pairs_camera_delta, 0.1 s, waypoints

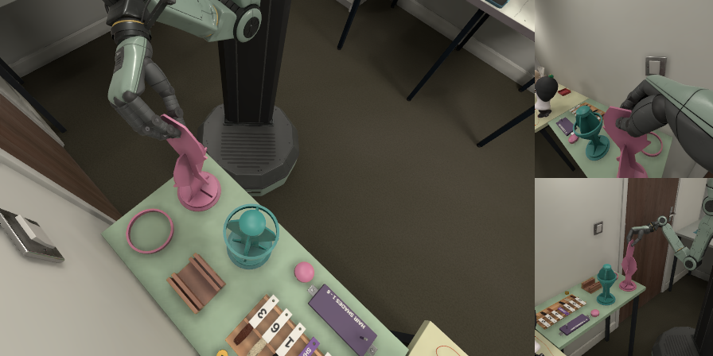R -178 -98 548, 51 68 53, -41 73 -54, 0, tips 21 47 148, 26 67 150, 5 63 150, -16 60 146. Base. Camera 824, 8 -40 -92

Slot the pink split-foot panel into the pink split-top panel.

position x=-9 y=+21 z=+55 rotation rx=+0.1 ry=-0.2 rz=-0.2 thumb thumb_x=-1 thumb_y=+1 thumb_z=-1 index index_x=+0 index_y=-1 index_z=+0 middle middle_x=+0 middle_y=+0 middle_z=+0 ring ring_x=+0 ring_y=-1 ring_z=-1 | base forward=+0 left=+0 turn_left=+0.0
